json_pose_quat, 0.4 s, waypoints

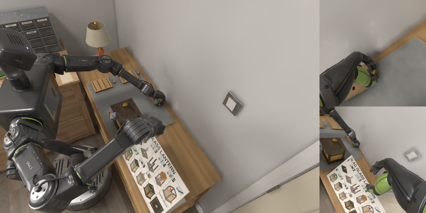R 522 -262 433, 0 1 -100, 65 76 1, 41, tips 15 19 124, 24 75 126, 6 75 125, -10 41 66, -22 39 59. L 677 211 24, 0 0 -100, -94 -34 0, 26, tips 15 -27 124, 24 -68 125, 6 -67 125, -10 -40 66, -22 -39 59. Base. Camera 443 -654 1130, 17 60 -78, 98 -17 8
{"right": {"position": [0.522, -0.262, 0.433], "rotation": [0.003, -0.345, -0.939, -0.004], "gripper": 0.041, "thumb": [0.015, 0.019, 0.124], "index": [0.024, 0.075, 0.126], "middle": [0.006, 0.075, 0.125], "ring": [-0.010, 0.041, 0.066], "little": [-0.022, 0.039, 0.059]}, "left": {"position": [0.677, 0.211, 0.024], "rotation": [0.002, -0.817, 0.576, -0.001], "gripper": 0.026, "thumb": [0.015, -0.027, 0.124], "index": [0.024, -0.068, 0.125], "middle": [0.006, -0.067, 0.125], "ring": [-0.010, -0.040, 0.066], "little": [-0.022, -0.039, 0.059]}, "base": [0.000, 0.000, 0.000]}

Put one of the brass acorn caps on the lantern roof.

{"right": {"position": [0.523, -0.262, 0.433], "thumb": [0.014, 0.019, 0.124], "little": [-0.021, 0.039, 0.058]}, "left": {"rotation": [0.003, -0.819, 0.574, 0.002], "gripper": 0.014, "thumb": [0.015, -0.033, 0.124], "index": [0.024, -0.059, 0.125], "middle": [0.006, -0.060, 0.125], "little": [-0.021, -0.039, 0.059]}}
